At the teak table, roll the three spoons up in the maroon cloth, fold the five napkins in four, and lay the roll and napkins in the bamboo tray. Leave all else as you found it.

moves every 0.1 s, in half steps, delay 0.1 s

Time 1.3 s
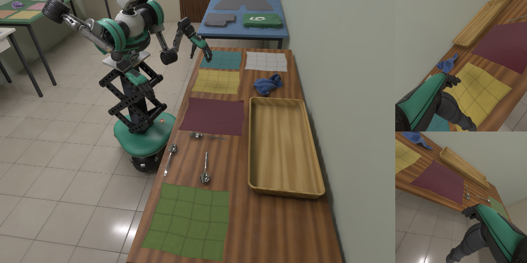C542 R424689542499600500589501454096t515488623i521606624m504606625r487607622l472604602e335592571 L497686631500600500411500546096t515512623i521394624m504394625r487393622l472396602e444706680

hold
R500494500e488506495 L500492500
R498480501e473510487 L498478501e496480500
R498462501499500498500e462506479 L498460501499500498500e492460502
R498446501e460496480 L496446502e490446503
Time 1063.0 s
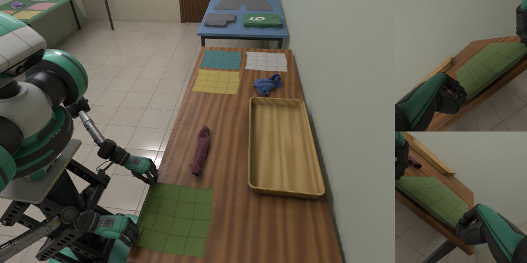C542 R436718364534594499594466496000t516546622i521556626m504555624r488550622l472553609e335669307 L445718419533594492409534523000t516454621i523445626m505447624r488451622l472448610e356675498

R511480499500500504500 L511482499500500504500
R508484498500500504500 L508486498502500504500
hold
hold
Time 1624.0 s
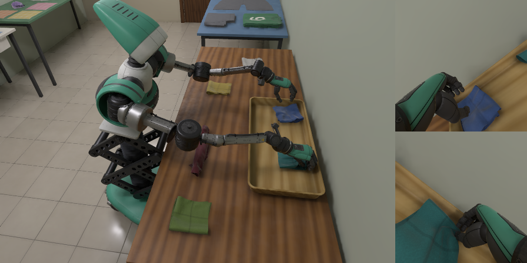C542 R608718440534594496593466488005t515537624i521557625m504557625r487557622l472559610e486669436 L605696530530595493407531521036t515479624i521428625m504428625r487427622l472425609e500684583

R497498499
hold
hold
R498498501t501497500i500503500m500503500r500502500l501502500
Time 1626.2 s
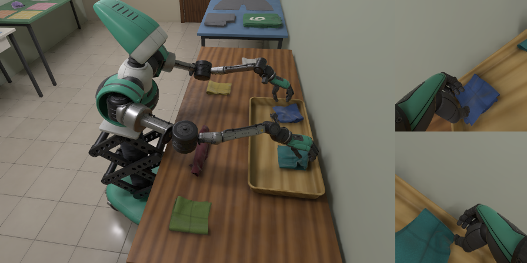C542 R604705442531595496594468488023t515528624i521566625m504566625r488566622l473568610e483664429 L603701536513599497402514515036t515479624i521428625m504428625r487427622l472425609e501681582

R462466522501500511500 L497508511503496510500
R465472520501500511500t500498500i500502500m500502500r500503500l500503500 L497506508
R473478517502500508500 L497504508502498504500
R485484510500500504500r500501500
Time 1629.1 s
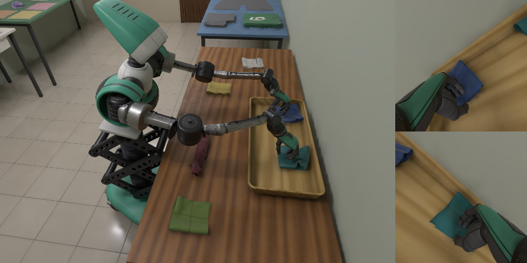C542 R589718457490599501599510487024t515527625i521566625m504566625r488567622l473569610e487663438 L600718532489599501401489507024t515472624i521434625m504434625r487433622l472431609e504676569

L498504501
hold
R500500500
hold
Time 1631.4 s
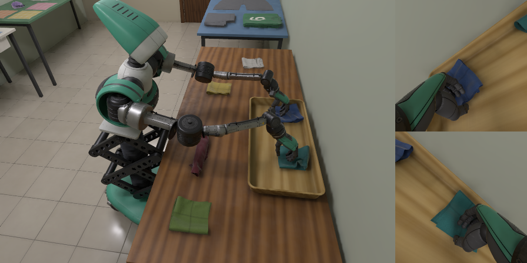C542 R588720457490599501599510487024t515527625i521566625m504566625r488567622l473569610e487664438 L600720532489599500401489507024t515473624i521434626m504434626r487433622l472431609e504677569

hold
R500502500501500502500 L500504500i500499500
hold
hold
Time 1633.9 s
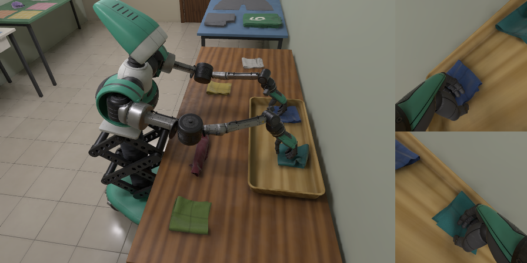C542 R589720460490599501599510491024t515527625i521566626m504566626r488567622l473569610e488665440 L596720532490599502403490521024t515473624i520434625m503434625r487433622l472431609e502681574

Li501501500
hold
Lm500499500
Ri500502500m500500499 L500504500
hold
R500504500498498501500
R500504500498496501500 Li500500501m500499501
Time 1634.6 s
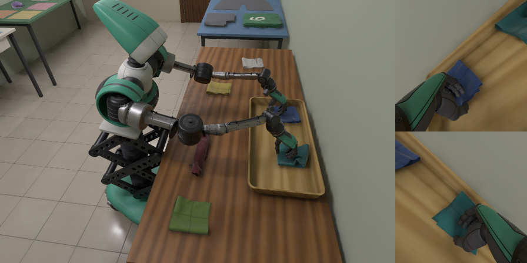C542 R589720460490599501599510491024t515527625i521566625m504566625r488567622l473569610e488665440 L596720533490599502403489521024t515473624i521434625m504434625r487433622l472431609e502681574

R498502501500494500500
R498504501501492502500m500500501 Li500499501
R500504500501490502500e500494500 Li500499500
R500504500501488502500 Lm500499500
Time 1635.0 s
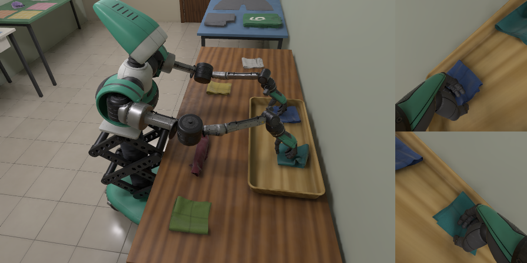C542 R588720460490599501599510494024t515527625i521567625m504566625r488567622l473569610e488665439 L596720532490599502403489521024t515473624i521435626m504434625r487433622l472431609e502681574

R499504498500488500500m500501500
R499504498500490500500 Li500499500
R500504500500490500500i500501501
R498504501501492502500 Li500498500
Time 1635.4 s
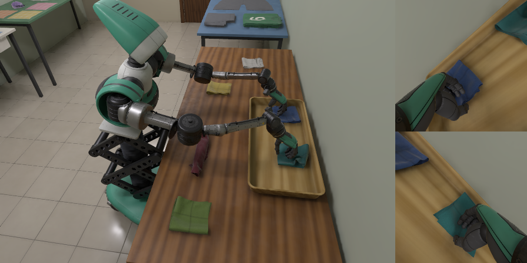C542 R588720460490599500599510502024t515527625i521567625m504566625r488567622l473569610e487664439 L596720533490599502403489521024t515473624i521434625m504434625r487433622l472431609e502681574

R498504501501494502500i501500501
hold
hold
hold
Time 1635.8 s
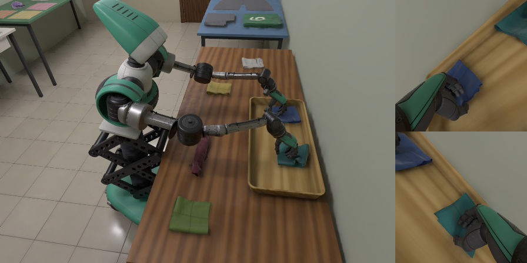C542 R588720460490599500599510506024t515527625i521566626m504567625r488567622l473569610e487664439 L596720533489599502403489521024t515473624i521434625m504434625r487433622l472431609e502681574

R500500500i500501500 L500500500
R500494500 L500492500
R500482500 L500482500
R500472500i500500499 L500472500
R498466501 L500466500i500501500
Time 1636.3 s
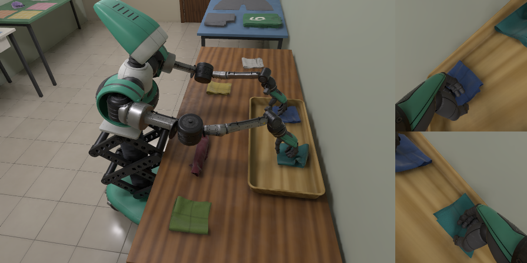C542 R588718460489599500599511506025t515527625i521567626m504567625r488567622l473569610e487664439 L596718532489599502403489521025t515473624i521433625m504433625r487433622l472431609e502680574

R498466501t500499500m500501500r500501500l500501500 L498466501t500501500i500499500r500499500l500499500
R496466500 L496466502i500499500
R491466500499502498500t500498500i500502500m500502500r500502500 L492466502499500498500t500502500m500499500r500498500l500498500
R482464500499504498500m500501500r500501500l500501500 L486464503501498497500
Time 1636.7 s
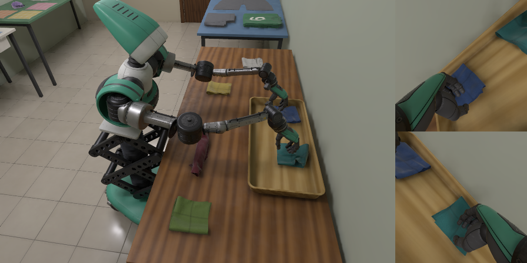C542 R588712460489599500599511506026t515526625i521567625m504567625r488568622l473570610e487661438 L596711533489599502403489521026t515473624i521432625m504433625r487432622l472430609e503678574

R477460499499506498500t500498500m500502500r500502500l500502500 L478462505501498497500t500502500i500499500m500498500r500498500l500498500
R470456498501506497500m500501500 L471458506500496496500e496506531
R463456499500508496500t500498500i500502500m500502500r500502500l500502500 L466458509498496496500t500502500i500498500m500498500r500498500l500498500
R459456499500508496500 L463458511498496496500
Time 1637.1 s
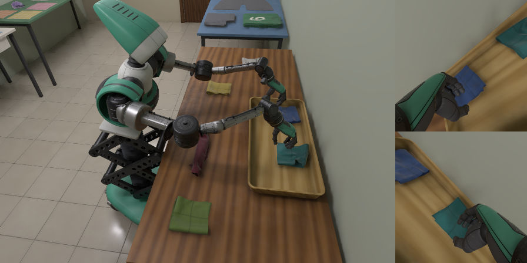C542 R583704460492600500600508502029t515524625i521569625m504569625r488570622l473572610e485659430 L591703534493600502402492519029t515475624i521431625m504431625r487430622l472428609e503679579

R457456500500510496500t500498500i500502500m500502500r500502500l500502500e472480456 L462456509498496496500t500502500i500498500m500498500r500498500l500498500
R456456498500510496500 L462458509500496496500
R456460498500510496500t500498500i500502500m500502500r500502500l500502500 L462460509500496496500t500502500i500498500m500498500r500498500l501498500
R459464499500508496500 L463464511498496496500
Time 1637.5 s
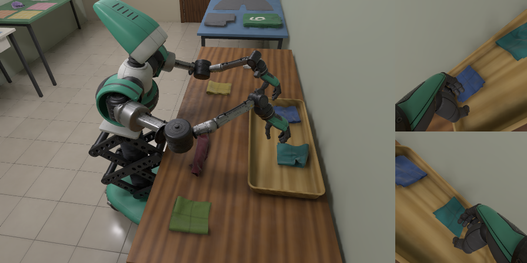C542 R575695460496600500600504495033t515523625i521571625m504571625r488572622l472574610e479655421 L584695535496600501401496517033t514477624i521429625m504429625r487428622l472426609e501681585

R463466499501508497500t500498500i500502500m500502500r500502500l500502500 L466466509498496496500t501502500i500498500m500498500r500498500l500498500
R467470501501508497500 L470472507
R472474499501506497500t501498500i499502500m500502500r500502500l500502500 L476476506501498497500t500502500i500498500m500498500r500498500l500498500
R479482499499504498500 L482484505499498498500t500502500
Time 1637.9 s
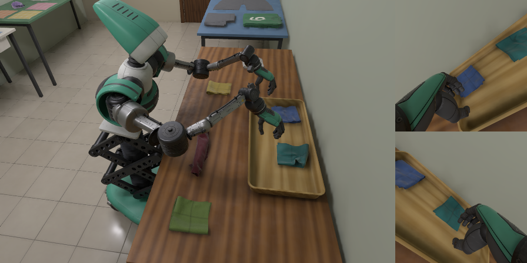C542 R567688460499600500599501489037t514521625i521573625m504573625r488574622l472575610e474654415 L577688537499600500401499514037t515479624i521427626m504427626r487426622l472424609e499683590

R487488500500504500500i500501500 L488488502
R494494501500502500500t500499500 L494494501500498500500
L498498501
hold
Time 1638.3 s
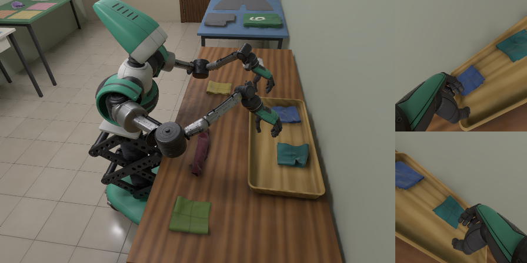C542 R565686460500600500599500487039t515520625i521574625m504574625r488575622l472576610e473653413 L575687537500600500401500513040t515480624i521426626m504426626r487425622l473423609e499683591

hold
R500502500 L500502500
Re498492501
hold
R498498501e495482503 Le490484503
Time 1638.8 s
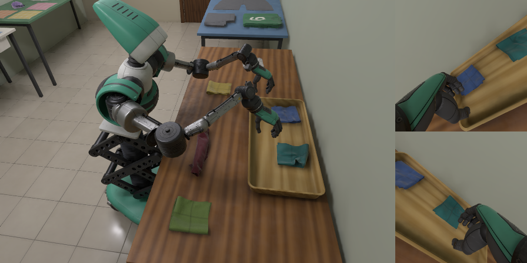C542 R565687460500600500599500487040t515519625i521574625m504574625r488575622l472576610e473653413 L575687537500600500401500513040t515480624i521426626m504426626r487425622l473423609e499683591

Re493482504 L498504501e486482503
R500500500e490474507 Le481472503
Re490476507 Le479474502
Re490472507 Le479470502
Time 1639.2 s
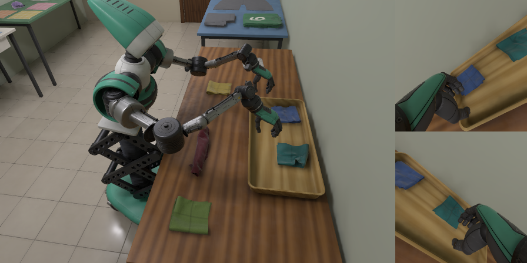C542 R565687460500600500599500487040t515519625i521574625m504574625r488575622l472577610e472649414 L575687538500600500401500513040t515480624i521426626m504426626r487425622l473423609e496679591

Re491470509 Le478468500
Re490468512 Le478466500
Re490466512 Le478464500
Re490468512 Le479464499
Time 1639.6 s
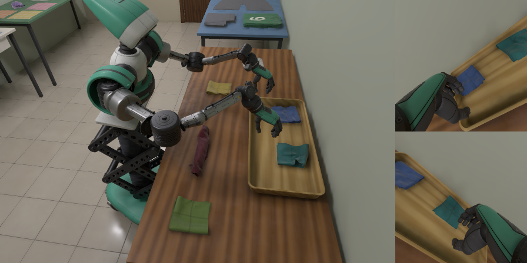C542 R565687460500600500599500487040t515519625i521574625m504574625r488575622l472577610e470643416 L575687537500600500401499513040t515480624i521426626m504426626r487425622l473423609e492673591

R498500501e492470511 Le478464498
Re493468513 Le480464497
Re493468513 Le480464497
R499500498e493470513 Le482464496
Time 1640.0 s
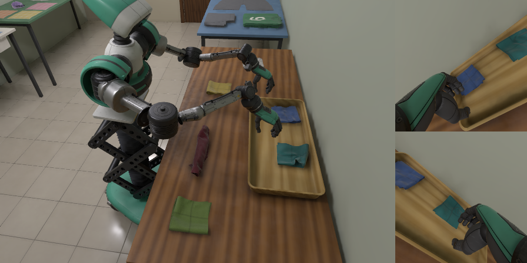C542 R565687460500600500599500487040t515519625i521574625m504574625r488575622l472577610e468636419 L575687537500600500401500513040t515480624i521426626m504426626r487425622l473423609e488665591

R500498500e493470513 L497498499e483464498
Re495474512 Le487468496
Re497478511 Le489474497
R500498500e497484508 Le492478497
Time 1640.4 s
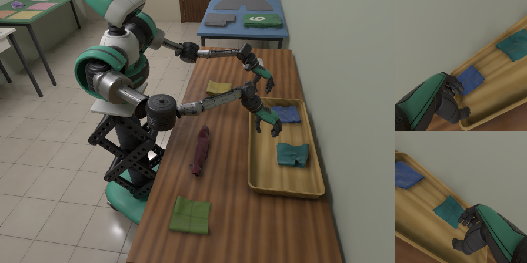C542 R565687460500600500599500487040t515519625i521574625m504574625r488575622l472577610e467630421 L575687537500600500401499513040t515480624i521426626m504426626r487425622l473423609e484658590

Re497486506 L501498502e495482498
Le495488498
hold
hold
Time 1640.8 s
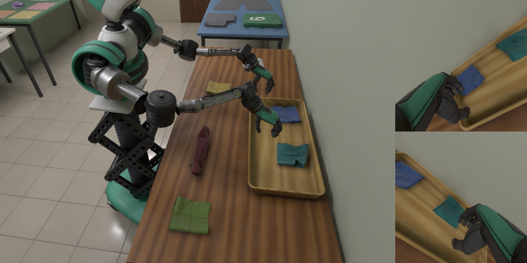C542 R565687460500600500599500487040t515519625i521574625m504574625r488575622l472577610e466627423 L575687538500600500401500513040t515480624i521426626m504426626r487425622l473423609e483654590

hold
hold
hold
hold
B500501500
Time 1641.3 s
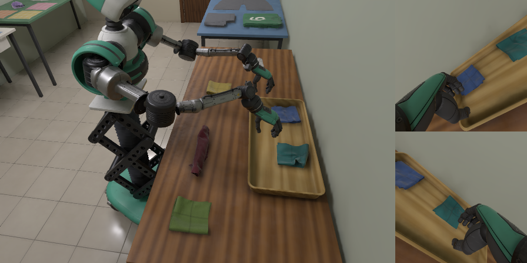C542 R565687460500600500599500487040t515519625i521574625m504574625r488575622l472577610e466627423 L575687538500600500401500513040t515480624i521426626m504426626r487425622l473423609e483654590

B499505500
B498510500
L499498503 B497516500
R498496505 B496522500
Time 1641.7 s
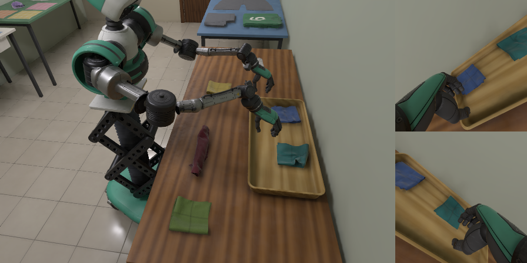C542 R565687462500600500599500487040t515519625i521574625m504574625r488575622l472577610e466627425 L575687540500600500401500513040t515480624i521426626m504426626r487425622l473423609e483654592

B495528500
B494533500
B494537500
B493542500
